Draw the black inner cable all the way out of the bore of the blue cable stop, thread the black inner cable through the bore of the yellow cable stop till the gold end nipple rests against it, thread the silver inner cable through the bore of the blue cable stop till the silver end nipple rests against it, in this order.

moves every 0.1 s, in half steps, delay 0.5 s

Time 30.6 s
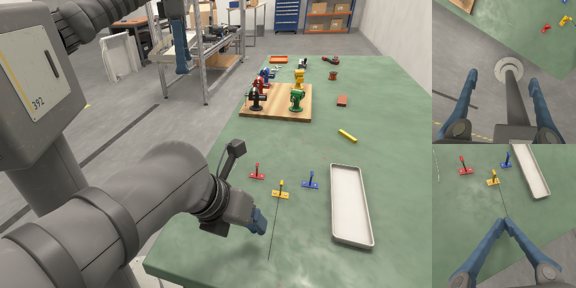C533 R513600325549582530580473446000e440529235 L471544418500600499506499400124e437491495

R493492654502566538500 L489500600500480500500
R493492654497566537500 L489500593503480500500
R493492654496568536500 L490500586503482500500
R495492652493568533500 L491500576503484500500
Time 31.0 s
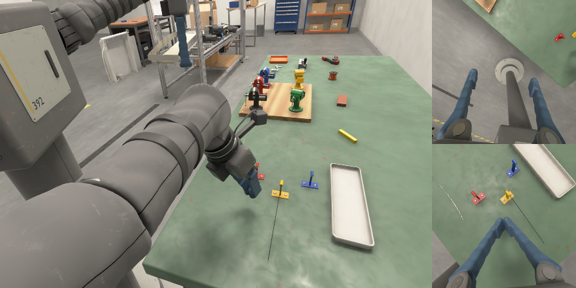C533 R513599352534592521559496419000e466531262 L469544437500600499520499402124e422495507

R493494651493568530500 L491500566500486500500
R494504644491564526500 L494500545500490500500
R494520628491558524500
R496544591493540515500
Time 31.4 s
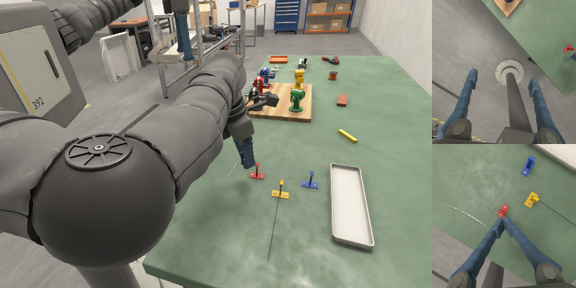C533 R512598375520597512526506404000e478532291 L468544452500600499531499405124e411498514

R497566550
R499568520499510502500
R502560504
R502538501
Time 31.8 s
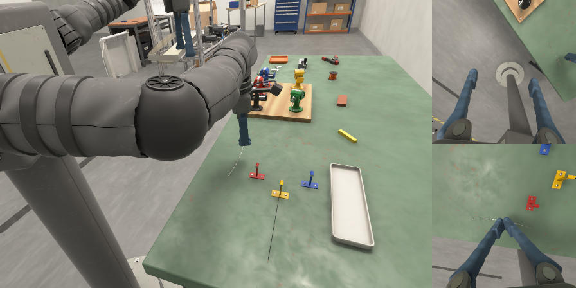C533 R512597396507600504494504400000e481531314 L467544461500600499537499407124e406499516

hold
R500508500
hold
hold
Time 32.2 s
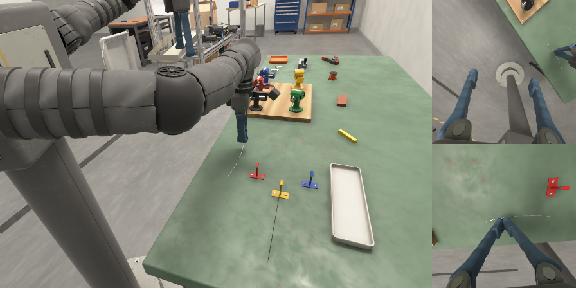C533 R511606407500600500476499403000e478536331 L467544463500600500538500407124e405499516

hold
hold
R500502500
R500506500
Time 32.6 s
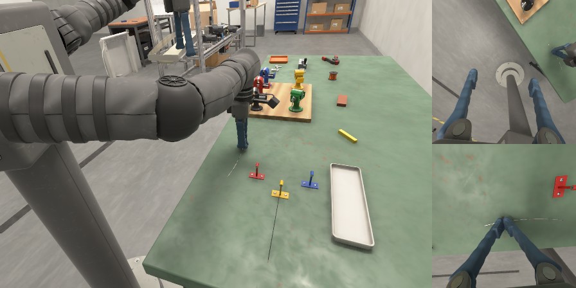C533 R511609407500600500476500403000e477538331 L467544463500600500538500407124e405499516

R500508500
R500508500
R500508500
R500508500500502500500
R502510501500514500500
R500510500500526500500
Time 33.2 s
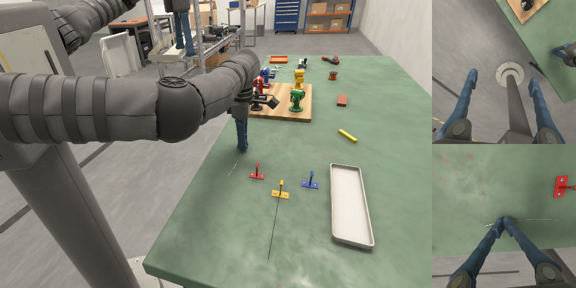C533 R511610407500600500476500403000e477538331 L467544463500600500538500407124e405499516

R498510493500538500500
R493508486500546500500
R488508480500550500500
R487506476499552502500
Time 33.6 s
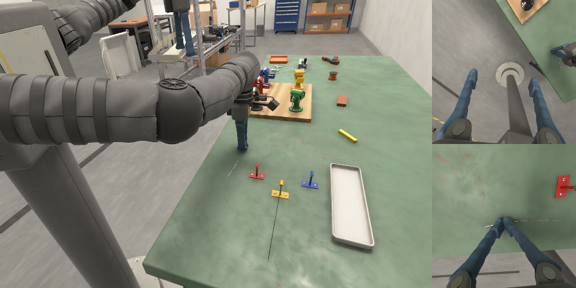C533 R511611407500600500475500403000e477539331 L467544463500600500538500407124e405499516

R484508473499552502500
R482508475499554502500
R478508473500554500500
R477508475500552500500
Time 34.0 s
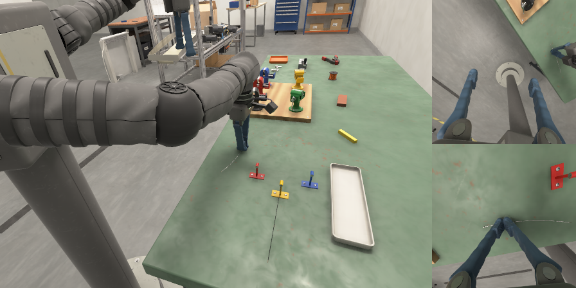C533 R511611406501600500454500411000e477540330 L466544463500600500538499407124e405499516

R474508475499552502500
R472508477500552503500
R470508480500552503500
R469508481499554502500
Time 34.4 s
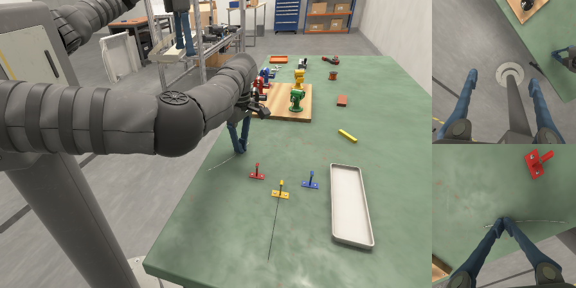C533 R509611403501600500434500425000e478542326 L466544463500600500538499407124e405499516

R469506484499554502500
R468508486499552502500
R466508487499552502500
R467508490499552502500
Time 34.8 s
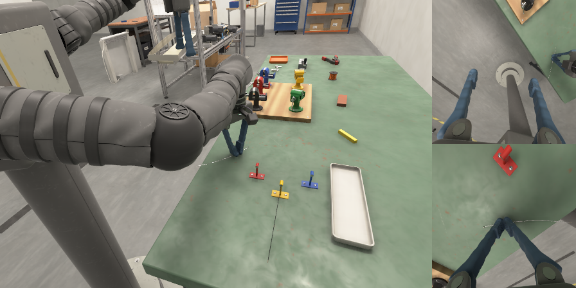C533 R505611400501600500414501448000e478545320 L466544463500600500538499407124e405499516

R467508493499550502500
R470508495499544502500
R477508496499530502500
hold
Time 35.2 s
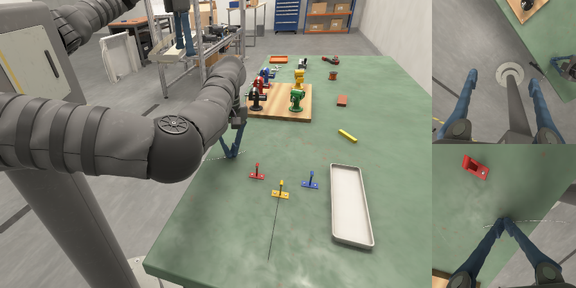C533 R500611398501600500403501474000e477548317 L466544463500600500538499407124e405499516

hold
hold
hold
hold
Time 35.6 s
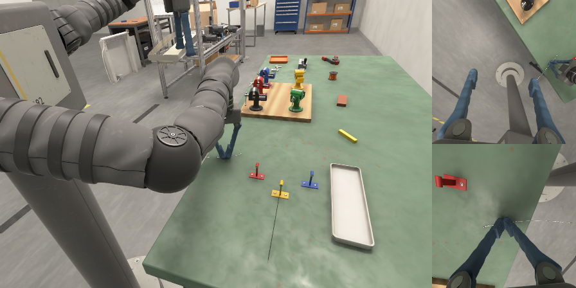C533 R496611397501600500400501497000e476551316 L466544463500600500538499407124e405499516

hold
hold
hold
R497490500500498500514e505486497
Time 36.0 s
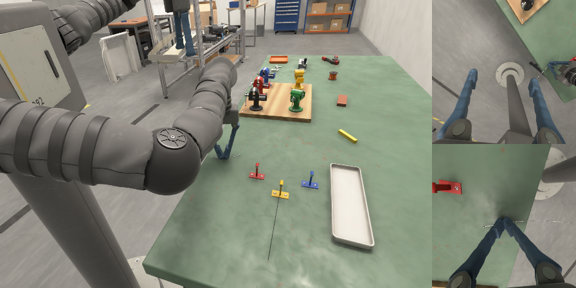C533 R495611397501600500400501500000e476551316 L466544463500600500538500407124e405499516

R493482499500490497500e511466493
R482480500498470487500e518444491
R469482503495446478500e519434493
R455490504489420470500e520418504
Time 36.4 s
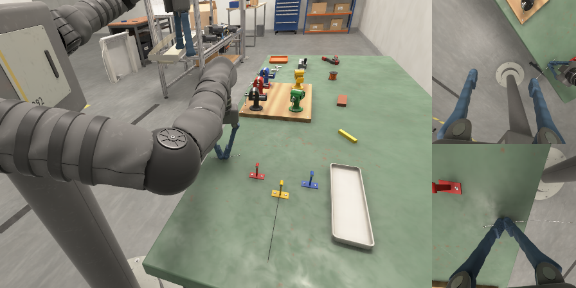C533 R495611397501600500400501500000e476551316 L466544463500600500538500407124e405499516

R446494505481402463500e516416519
R439498504473394461500e513408540
R438498505467390459500e507396563
R436498504460392461500e499392585
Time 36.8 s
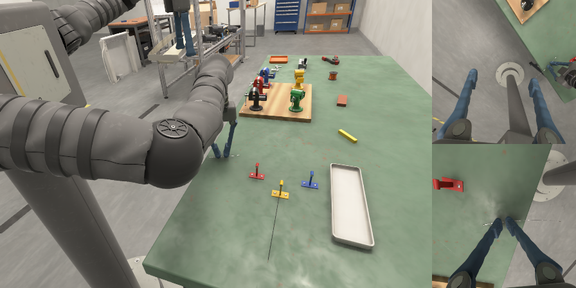C533 R494609397504600499400504492013e477547315 L467544463500600500538500407124e405499516

R438498505454394461500e485378611
R442500504449404465500e472388623
R451502503450416469500e462408622
R470510498460440476500
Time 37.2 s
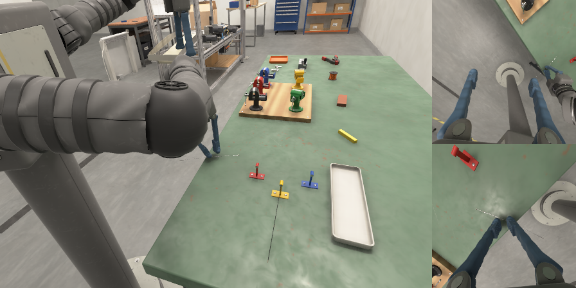C533 R484608398528596496424520438014e480531320 L467544463500600500538500407124e405499516

R488516498473462485500
R500516497
R503510500494492498500
hold
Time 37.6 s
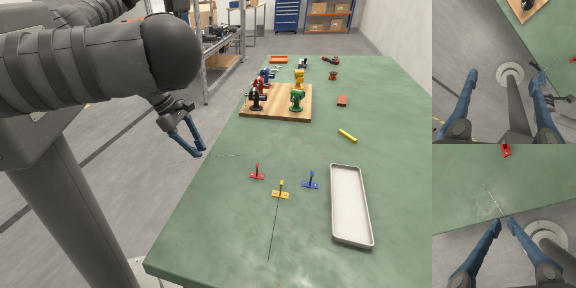C533 R475608399549587494471510405014e477514337 L466544463500600500538500407124e406499516

hold
hold
hold
hold
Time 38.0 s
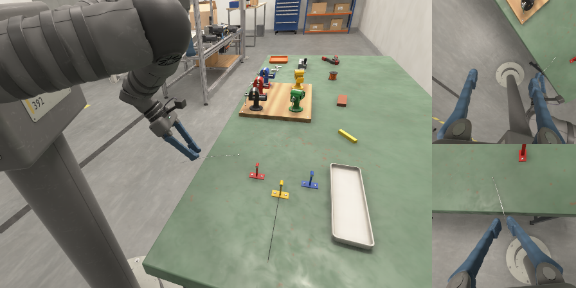C533 R474610399556583493488500401014e475511344 L467544463500600500538500407124e406499516

hold
hold
hold
hold
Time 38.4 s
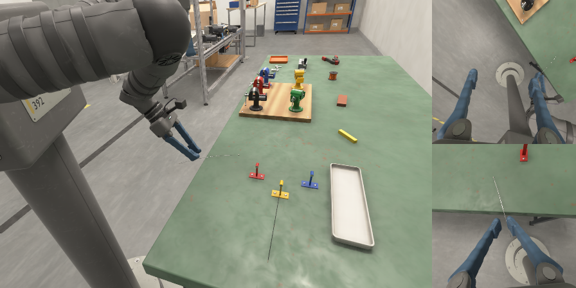C533 R474610399556583493488500401014e475511345 L467544463500600500538500407124e405499516

R505504494500488500500
R511508491500476500500
R515514489500474500500
R515516492500480500500
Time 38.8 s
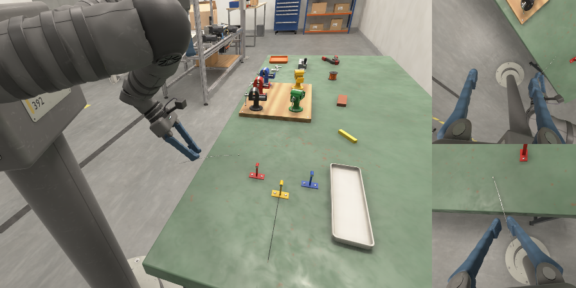C533 R474610399556583493488500401014e475511345 L467544463500600500538500407124e405499516

R511514496
hold
R503504500
hold
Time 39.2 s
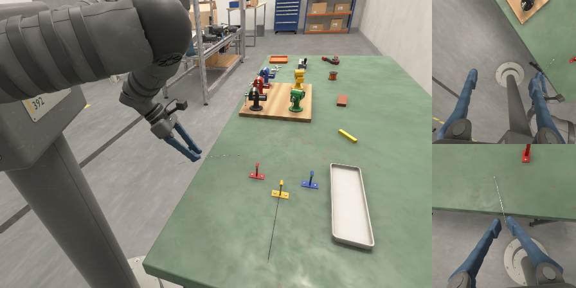C533 R475611398556583497495500400014e475510343 L467544463500600500538499407124e405499516

hold
R500500500500500500486
hold
hold
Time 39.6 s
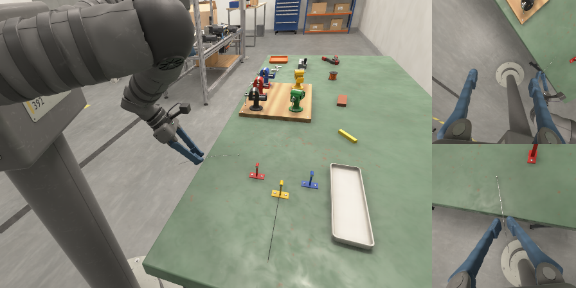C533 R476613397556583500501500400014e476511340 L467544463500600500538500407124e405499516

hold
hold
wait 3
R500482500
R504464501500498500500
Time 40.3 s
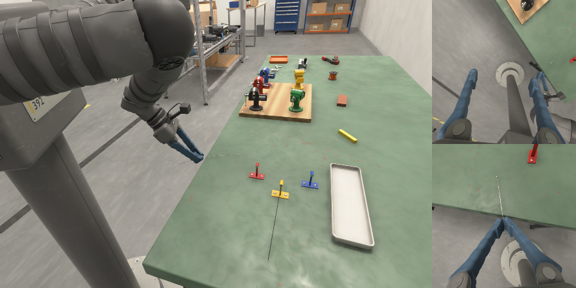C533 R476613397556583500501500400000e476511340 L467544463500600500538500407124e405499516

R523450498496492499500
R548448496491482498500
R576460494484472497500
R597474490480462496500
R610486488477458496500
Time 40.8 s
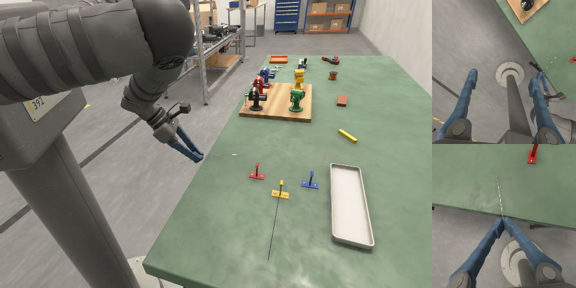C533 R476611397556583501502500400000e476510339 L467544463500600500538500407124e405499516

R615492487475456495500
R618494487475454495500
R617496489477454493500e504482461
R618494487477454493500
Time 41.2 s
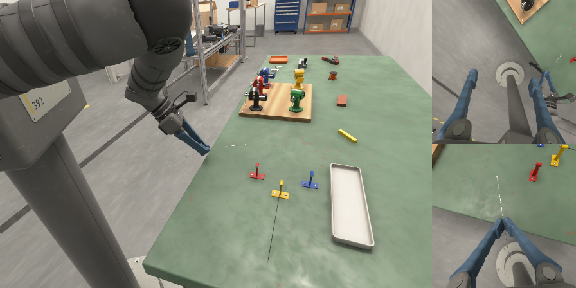C533 R486604397557582502514493401000e477503333 L467544463500600500538499407124e405499516

R617494489475454492500
R618494487475456492500
R617496489475456492500
R617496486475456492500
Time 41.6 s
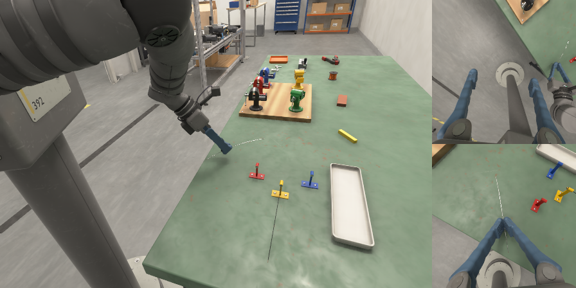C533 R504604395558581505536479409000e478500326 L467544463500600500538499407124e405499516

R617494486475456492500e501502490
R618494487475456489500e503510490
R617492489475454489500e509526484
R617494489475456489500e511546475
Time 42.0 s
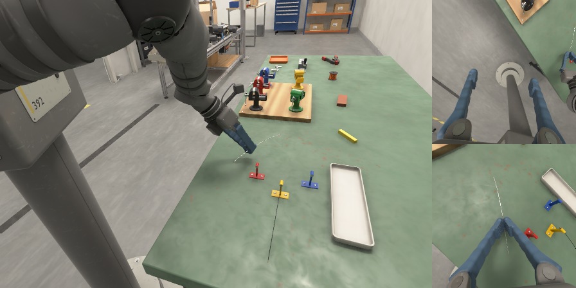C533 R522603393559580508556466424000e478499322 L467544463500600500538500407124e405499516

R615494487475456489500e512552476
R604496483475460489500e511552478
R589498475479466490500e508546475
R557504470485476493500
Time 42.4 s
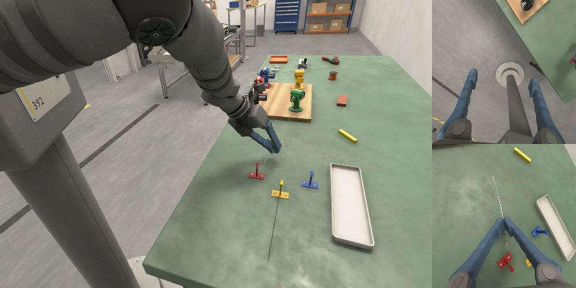C533 R538602391560579511568456442000e479499321 L466544463500600500538500407124e405499516

R527506465
R508504472
hold
hold
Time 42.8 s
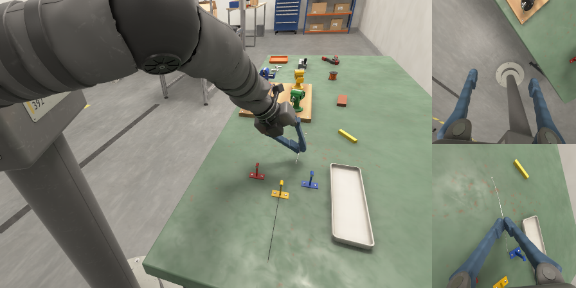C533 R555601389561578514577446465000e480506318 L467544463500600500538500407124e405499516

hold
hold
hold
R497502497496496502500
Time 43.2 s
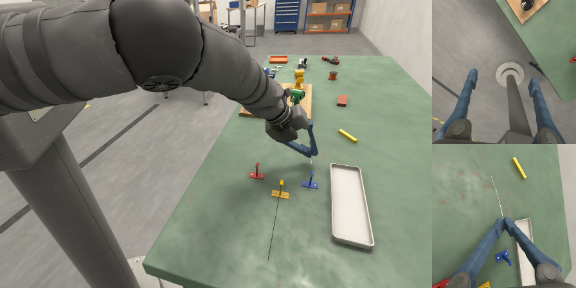C533 R560602384562577515578443474000e481510314 L467544463500600500538499407124e405499516

R495504493493494502500e501506496
R495504490e502510488
R496504489496498502500e501512483
R496502492e500510487
hold
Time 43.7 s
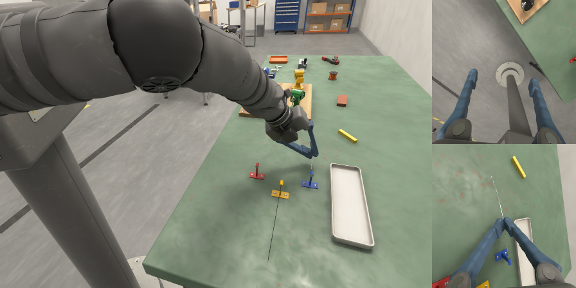C533 R560602383562577515578443475000e481510313 L467544463500600500538500407124e405499516

hold
hold
hold
hold
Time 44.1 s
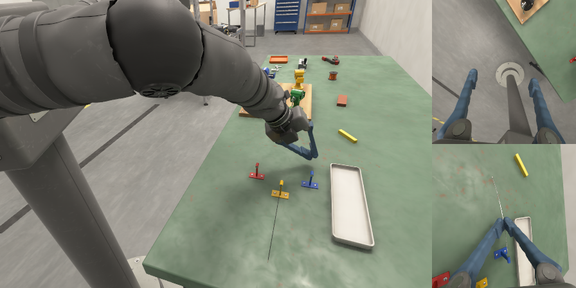C533 R559603382561578514579443478000e481511311 L467544463500600500538500407124e405499516

R501498496
hold
hold
hold
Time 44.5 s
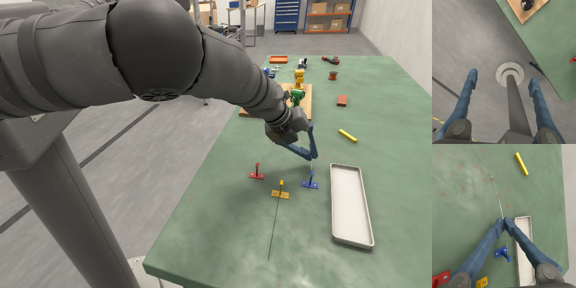C533 R559603382561578514579443478000e481511310 L467544463500600500538500407124e405499516

hold
hold
R501498498
hold
R501498496
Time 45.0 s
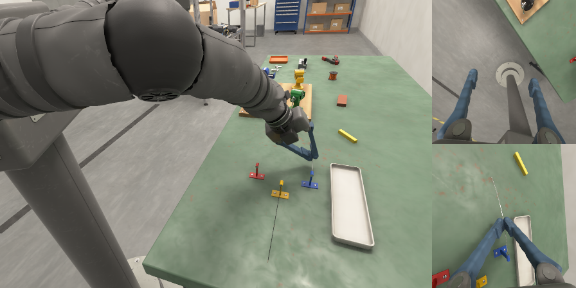C533 R559602381561578514579443478000e481511310 L467544463500600500538500407124e405499516

R498498493
R498500493
R496500492
hold
hold
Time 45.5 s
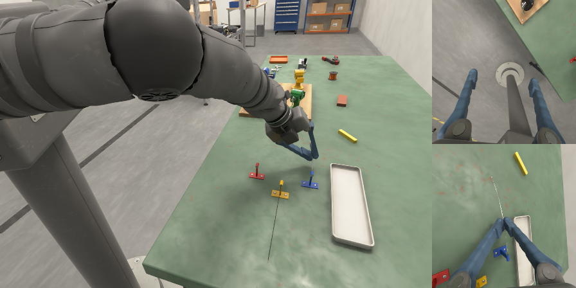C533 R559602381561578514579443478000e481511310 L467544463500600500538500407124e405499516

hold
hold
hold
R500500503
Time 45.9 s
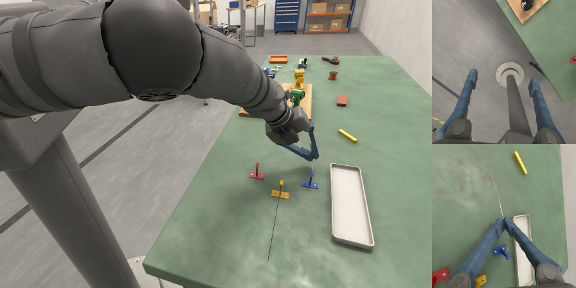C533 R559602380561578514579443478000e481511309 L467544463500600500538499407124e405499516

R502500507
R502502510
R502502510
hold
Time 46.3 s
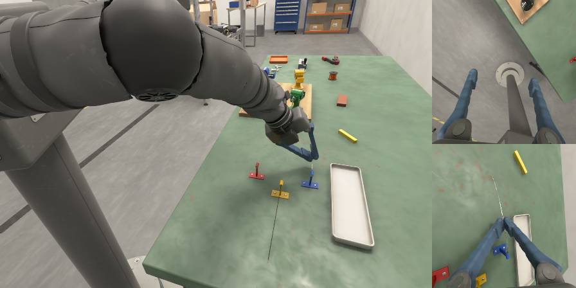C533 R559602380561578514579443478000e481510308 L467544463500600500538500407124e405499516

hold
hold
R502500501
hold
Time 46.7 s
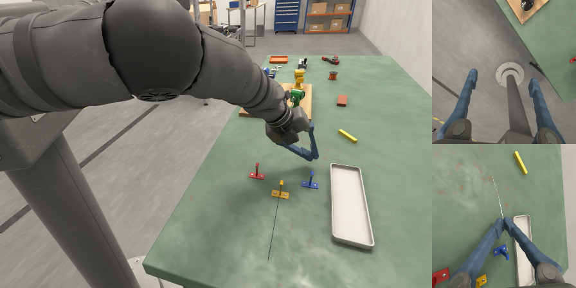C533 R559602381561578514579443478000e481511309 L467544463500600500538500407124e405499516

hold
hold
R498500499501496498500
R498500499504492498500
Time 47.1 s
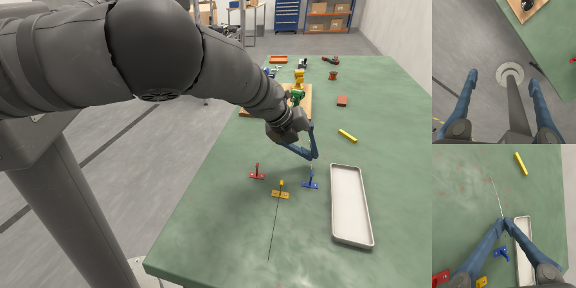C533 R559602381561578514579443478000e481511310 L467544463500600500538500407124e405499516

hold
R498500499504496498500
R497500500503498500500
hold
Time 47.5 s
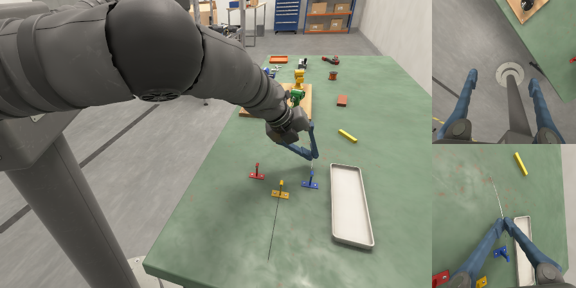C533 R559602382561578514579443478000e481511310 L467544463500600500538500407124e405499516

R500500500
hold
hold
hold
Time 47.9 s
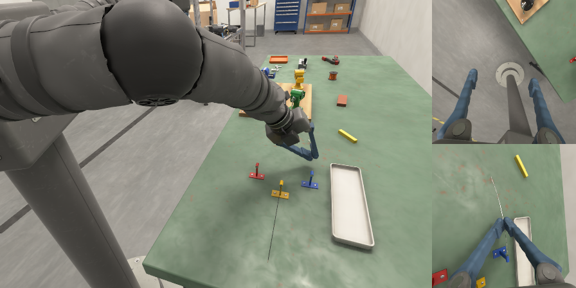C533 R559602381561577518579442479000e481512307 L467544463500600500538499407124e405499516

hold
hold
R498502499
R498502496
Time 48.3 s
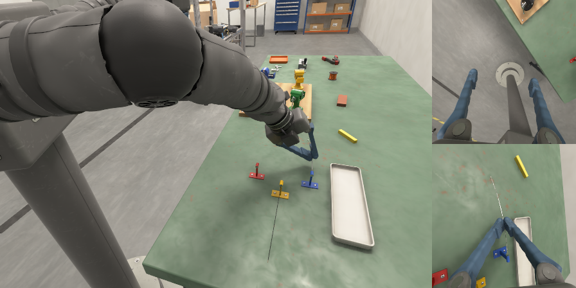C533 R559602381561577518579443479000e481512307 L467544463500600500538500407124e405499516

R497500495
R498500493
R498498493
hold
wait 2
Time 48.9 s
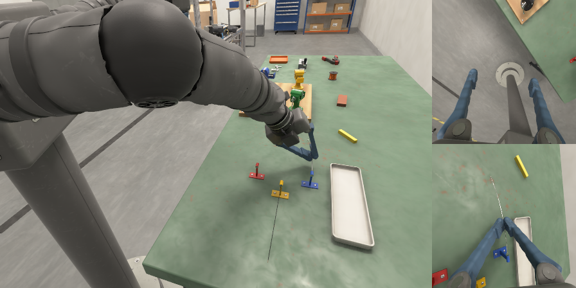C533 R559603381561577518579443479000e481512307 L467544463500600500538500407124e405499516

hold
R496500486
R492500472
R488500458
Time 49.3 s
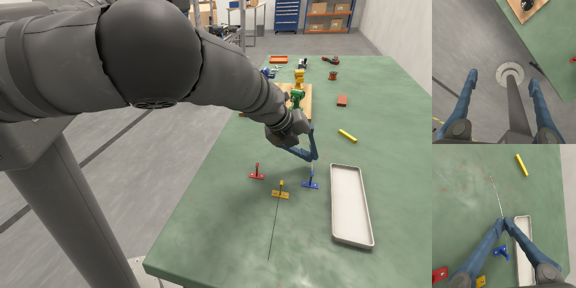C533 R558602380561577518579443479000e481511306 L467544463500600500538500407124e405499516

R485500453
R483502455
R484502457
R490502468
R494500482500500500528
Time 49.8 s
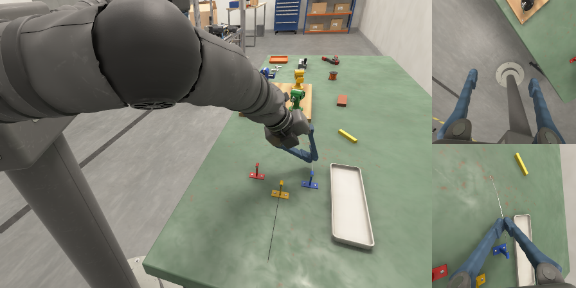C533 R558602379561577518579442479000e481511304 L467544463500600500538499407124e405499516

hold
hold
R500500500
hold
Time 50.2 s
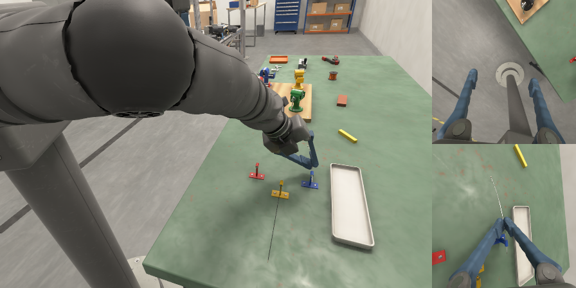C533 R555603371561577518579442479000e480510296 L467544463500600500538499407124e405499516

hold
hold
hold
hold
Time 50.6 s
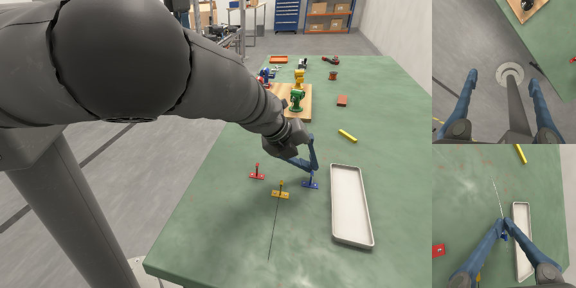C533 R555603369561577518579442479000e479510295 L467544463500600500538499407124e405499516

hold
R496500483500502503500
R490500465500502506500
R482498440501504508500
